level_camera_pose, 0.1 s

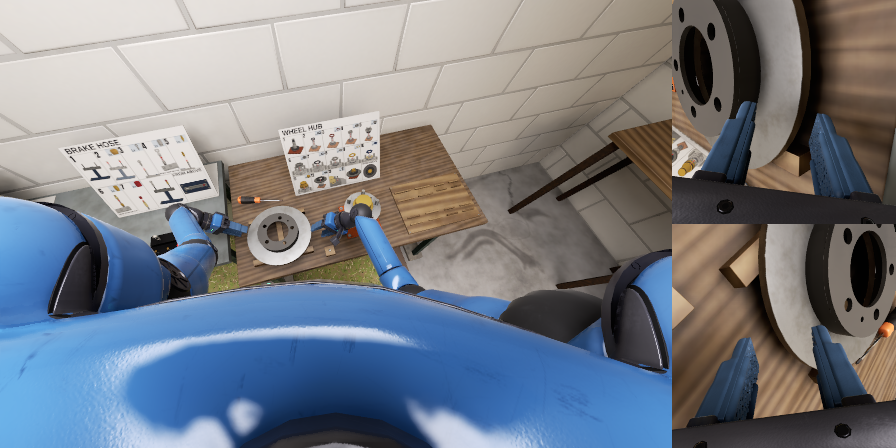R -68 837 337, -68 73 3, -72 -67 18, 44. L -390 857 343, 71 70 0, -70 71 -1, 44. Base. Camera 917, 0 92 40, 100 0 0
R483709334432573503428433518044 L403714336571570500430571499044 B500500500

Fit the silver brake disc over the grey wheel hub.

R477715336430571500429430501044 L405717336571571500429571499044
